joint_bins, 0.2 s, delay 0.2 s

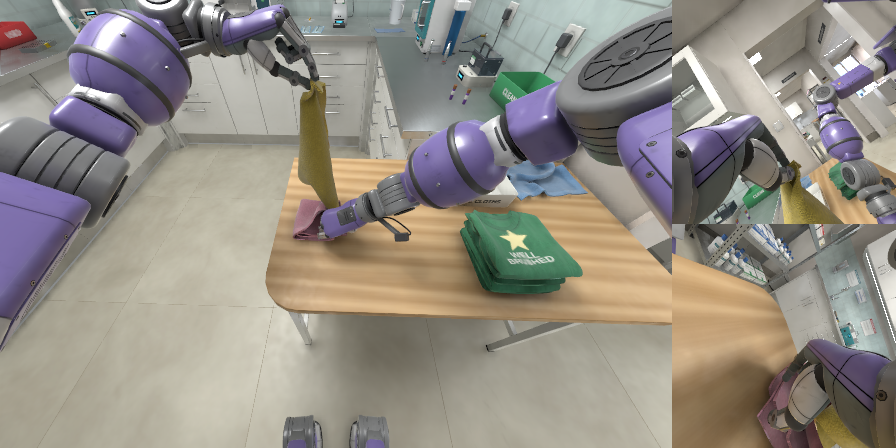R joints 126 17 -147 91 50 14 2, 516 6 826, 45 17 -88, -33 94 2, 29, tips 15 16 124, 15 77 126, 6 43 74, -10 40 66. L joints 102 24 -45 50 131 -85 -69, 594 47 1164, -6 -69 -72, 7 72 -70, 0, tips 18 -41 123, 16 -57 125, 6 -45 63, -11 -43 56. Torso joints 434. Base. Head 0 52. Camera 161 0 1310, 62 0 -78, 0 -100 0

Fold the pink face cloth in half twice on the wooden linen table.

126 126 127 126 128 127 128 78 128 128 128 128 129 128 128 128 128 128 128 128 128 128 128 128 128 128 128 0 128 128 128 128 128 128 128 128 128 128 128 128 128 128 128 128 128 128
